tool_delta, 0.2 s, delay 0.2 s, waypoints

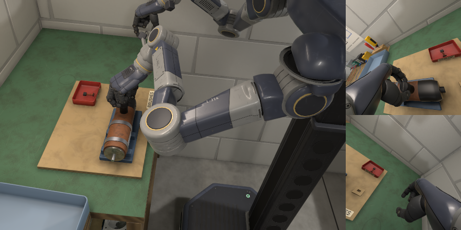R -56 631 1058, -6 100 1, -99 -6 14, 17, tips 15 25 124, 15 70 126, 7 44 74, -10 40 66, -21 39 59. L -101 697 764, 0 100 0, 93 0 36, 22, tips 16 -29 124, 23 -66 125, 6 -66 125, -9 -40 62, -21 -39 56. Base. Camera 1685, 5 70 71, 100 -8 0

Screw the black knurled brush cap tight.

R500500500500500501499t500500500i500500500m500500500r500500499l500500500 L499499500500500545486t502471489i498513495m500513495r500500497l500500499 B500500500
